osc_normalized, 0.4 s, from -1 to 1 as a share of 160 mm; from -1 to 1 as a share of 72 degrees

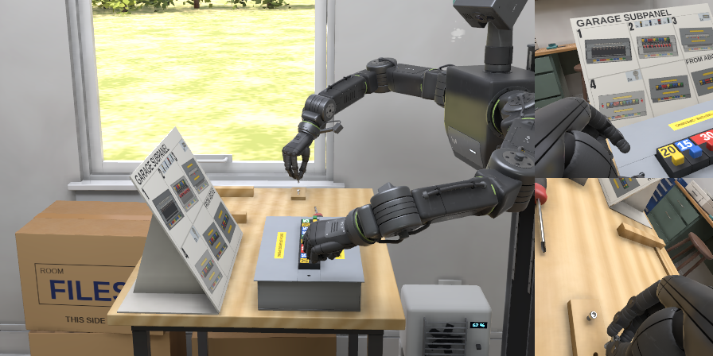R 491 -266 55, 0 0 -100, 84 54 0, 2, tips 13 31 104, 20 46 105, 5 45 105, -8 34 52, -17 34 47. L 588 467 117, 1 -60 -80, -96 21 -17, 15, tips 12 -20 104, 13 -58 105, 5 -37 62, -8 -34 56, -18 -33 50. Base. Camera 861 1698 619, -14 -95 -27, -99 15 -1

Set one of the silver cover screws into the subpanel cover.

[0.005, 0.025, 0.059, 0.000, 0.000, 0.000, 1.00, 0.000, 0.000, 0.000, 0.000, 0.000, 0.000, 0.000, 0.000, 0.000, 0.000, 0.000, 0.000, 0.000, 0.000, 0.000, 0.000, 0.000, 0.000, 0.000, 0.000, 0.000, 0.64, 0.000, 0.000, 0.000, 0.000, 0.000, 0.000, 0.000, 0.000, 0.000, 0.000, 0.000, 0.000, 0.000, 0.000, 0.000, 0.000, 0.000, 0.000]
